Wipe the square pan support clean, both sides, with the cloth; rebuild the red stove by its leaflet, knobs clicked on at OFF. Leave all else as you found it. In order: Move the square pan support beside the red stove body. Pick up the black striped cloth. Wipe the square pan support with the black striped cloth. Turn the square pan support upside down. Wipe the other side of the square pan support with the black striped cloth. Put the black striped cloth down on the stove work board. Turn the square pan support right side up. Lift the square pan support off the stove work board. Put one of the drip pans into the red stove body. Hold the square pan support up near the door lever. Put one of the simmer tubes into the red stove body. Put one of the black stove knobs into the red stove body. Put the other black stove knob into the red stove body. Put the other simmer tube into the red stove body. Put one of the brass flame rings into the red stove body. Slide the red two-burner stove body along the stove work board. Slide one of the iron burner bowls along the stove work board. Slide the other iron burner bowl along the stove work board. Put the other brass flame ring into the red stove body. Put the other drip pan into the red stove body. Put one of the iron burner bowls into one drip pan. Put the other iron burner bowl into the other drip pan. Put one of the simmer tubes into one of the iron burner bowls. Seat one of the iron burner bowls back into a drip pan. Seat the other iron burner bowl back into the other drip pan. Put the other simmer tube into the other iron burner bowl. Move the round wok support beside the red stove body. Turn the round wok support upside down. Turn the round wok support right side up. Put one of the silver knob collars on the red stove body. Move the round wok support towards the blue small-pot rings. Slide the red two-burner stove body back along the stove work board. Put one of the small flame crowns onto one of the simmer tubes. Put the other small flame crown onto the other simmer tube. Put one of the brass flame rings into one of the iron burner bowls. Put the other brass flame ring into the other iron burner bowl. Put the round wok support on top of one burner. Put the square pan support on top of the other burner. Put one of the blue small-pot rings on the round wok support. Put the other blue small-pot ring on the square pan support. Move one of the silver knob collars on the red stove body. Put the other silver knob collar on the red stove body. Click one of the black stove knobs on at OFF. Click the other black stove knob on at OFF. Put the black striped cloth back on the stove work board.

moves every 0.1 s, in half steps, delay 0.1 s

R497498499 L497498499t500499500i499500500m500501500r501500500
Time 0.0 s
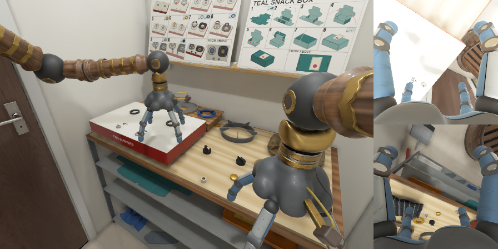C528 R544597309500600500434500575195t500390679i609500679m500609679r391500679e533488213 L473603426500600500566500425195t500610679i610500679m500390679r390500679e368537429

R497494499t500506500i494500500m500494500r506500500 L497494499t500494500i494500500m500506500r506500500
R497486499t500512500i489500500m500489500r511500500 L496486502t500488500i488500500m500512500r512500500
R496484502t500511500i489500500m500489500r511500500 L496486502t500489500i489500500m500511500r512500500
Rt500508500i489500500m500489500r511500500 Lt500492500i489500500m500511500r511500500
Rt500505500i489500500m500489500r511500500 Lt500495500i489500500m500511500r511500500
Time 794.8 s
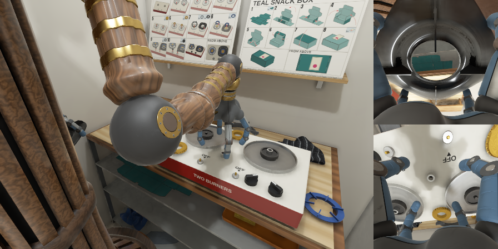C528 R533603400500600500497500600139t500417679i576500679m500576679r427500679e483538310 L359606413512598513401512495195t500626667i627500667m500373667r373500667e321526305

R503514483500478500500t500509500i488500500m500488500r512500500 Lt494459511
R502514490500486500500t500509500i488500500m500488500r512500500 Lt494459511
R500512496500492500500t500510500i488500500m500488500r512500500 Lt494459511
Rt500512500i488500500m500488500r512500500 Lt494458511
Rt500512500i487500500m500487500r512500500 Lt494458511
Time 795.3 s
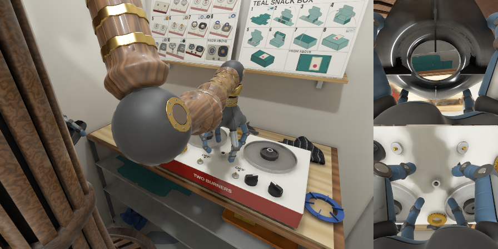C528 R534607397500600500481500598106t500432679i558500679m500558679r445500679e486533305 L359606413512598513401512495195t500626667i627500667m500373668r373500667e321526305

Rt500512500i487500500m500487500r512500500 Lt494459511
Rt500512500i487500500m500487500r512500500 Lt494459511
Rt500512500i487500500m500487500r512500500 Lt494459511
Rt500512500i487500500m500487500r512500500 Lt494458511
Rt500512500i487500500m500488500r511500500 Lt494458511
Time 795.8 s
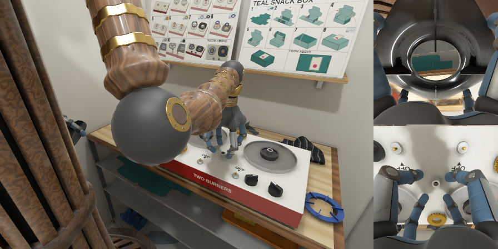C528 R534607397500600500481500598066t500452679i539500679m500538679r463500679e486533305 L359606413512598513401512495195t500626667i627500667m500373667r373500667e321526305

Rt500512500i494500499m500494499r506500499 Lt494459511i433500513
Rt500512500i495500499m500495499r504500499 Lt494459511
Rt500502499i495500498m500495498r505500498 Lt494459511
Rt500511494i479500490m500478490r521500490 Lt494458511
Rt500504500i500500501m500499500r500500501 Lt494458511
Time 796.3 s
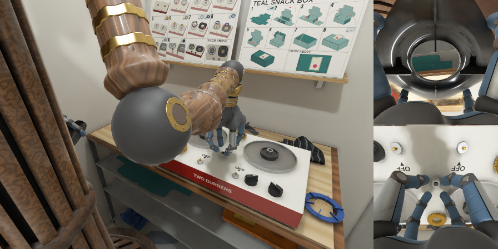C528 R534607397500600500481500598040t500467678i527500678m500527678r474500678e486533305 L359606413512598513401512495195t500626667i627500667m500373668r373500667e321526305

Rt500501502i505500503m500505503 Lt494459511m500565513
Rt500498503 Lt494459511
Rt500501501 Lt494458511
Lt494458511
Lt494459511i433499513
Lt494459511
Lt494459511
Lt494458511
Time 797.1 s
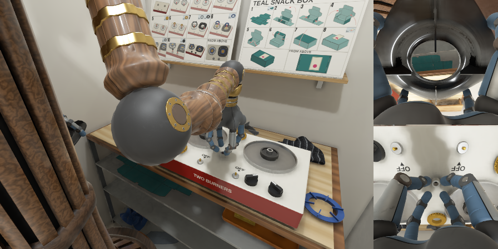C528 R534607397500600500481500598035t500472679i527500679m500527679r472500679e486533305 L359606413512598513401512495195t500626667i627500667m500373667r373500667e321526305

Lt494458511
R499500503 Lt494459511
Lt494459511
Lt494459511
Lt494458511
Lt494458511
R497500499 Lt494459511
R497508499 Lt494459511
R497516499 Lt494459511
R496522502 Lt494458511
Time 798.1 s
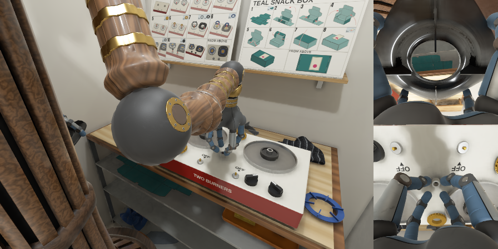C528 R534608397500600500481500598035t500472679i527500679m500527679r472500679e486534305 L359606413512598513401512495195t500626667i627500667m500373668r373500667e321526305

R496524502 Lt494458511
R498518501 Lt494459511
R500510500 Lt494459511
R498504501 Lt494459511
Lt494458511
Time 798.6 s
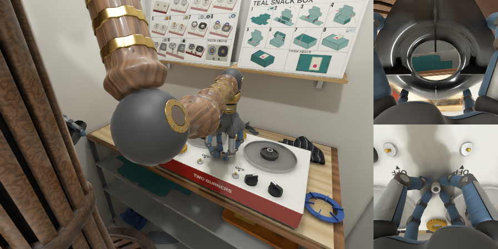C528 R534614397500600500481500598035t500472679i527500679m500527679r472500679e486534306 L359606413512598513401512495195t500626667i627500667m500373668r373500667e321526305

Lt494458511
Rt500505500i495500500m500495500r505500500 Lt494459511
Lt494459511
Rt500505500i494500500m500494500r506500500 Lt494459511
Rt500505500i494500500m500494500r506500500 Lt494458511
Rt500505500i494500500m500494500r506500500 Lt494458511
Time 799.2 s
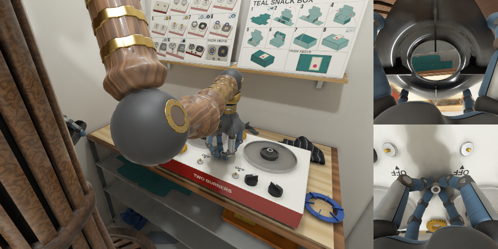C528 R534614397500600500481500598026t500477679i523500679m500523679r477500679e486534306 L359606413512598513401512495195t500626667i627500667m500373668r373500667e321526305

Rt500505500i494500500m500494500r506500500 Lt494459511
Rt500501500i498500499m500497499r503500499 Lt494459511
Rt500504498i493500496m500493496r507500496 Lt494459511
Rt500507495i489500493m500489493r511500493 Lt494458511
Rt500509494i487500492m500487492r513500492 Lt494458511
